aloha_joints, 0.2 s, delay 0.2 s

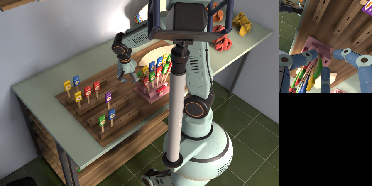R joints -22 3 122 -19 55 33, 335 77 227, -1 -24 -97, 100 1 -1, 34, tips 0 -25 146, 21 12 146, -22 12 146. Torso joints 271. Base. Camera -436 800 1242, 48 -50 -73, -67 -74 6
[-0.383, 0.060, 2.121, -0.334, 0.959, 0.582, 0.24, 0.000, -0.025, 0.146, 0.021, 0.012, 0.146, -0.022, 0.012, 0.146, 0.271, 0.000, 0.000, 0.000]

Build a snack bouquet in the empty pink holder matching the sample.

[-0.538, 0.054, 2.165, -0.165, 0.842, 0.629, 0.24, 0.000, -0.026, 0.146, 0.021, 0.012, 0.146, -0.021, 0.012, 0.146, 0.271, 0.000, 0.000, 0.000]
